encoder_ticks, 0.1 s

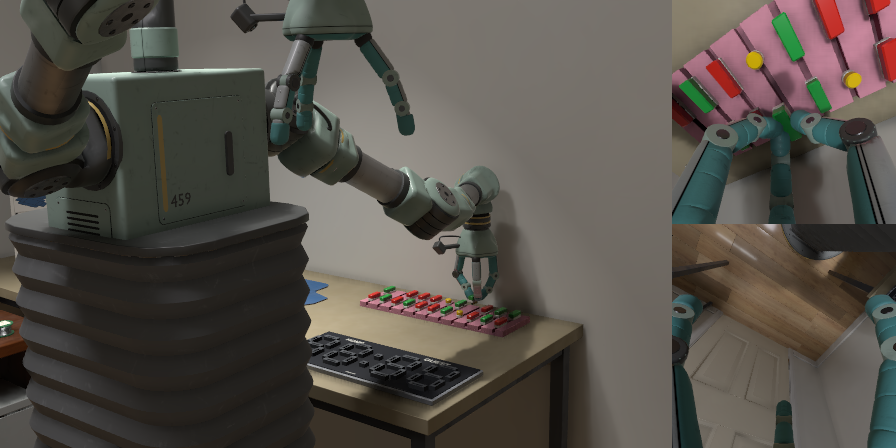R joints 119 23 -78 103 -106 133 129, 381 -64 507, 0 0 -100, 0 100 0, 142, tips 0 -82 147, 71 41 147, -71 41 147. L joints 30 50 103 51 -2 -115 -69, 95 792 50, 0 0 -100, -100 5 0, 5, tips 0 15 145, 5 -7 143, -5 -7 144. Torso joints 457. Base. Camera 948 -781 590, -60 77 -21, 79 61 -3
3402,2307,1164,3221,838,3558,3514,142,0,-82,147,71,41,147,-71,41,147,2389,2615,3223,2631,2029,745,1262,5,0,15,145,5,-7,143,-5,-7,144,457,0,0,2048

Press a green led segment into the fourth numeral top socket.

3402,2307,1164,3221,838,3558,3515,142,0,-82,147,71,41,147,-71,41,147,2397,2618,3221,2637,2027,733,1263,45,0,-22,118,-30,18,101,30,18,100,457,0,0,2048
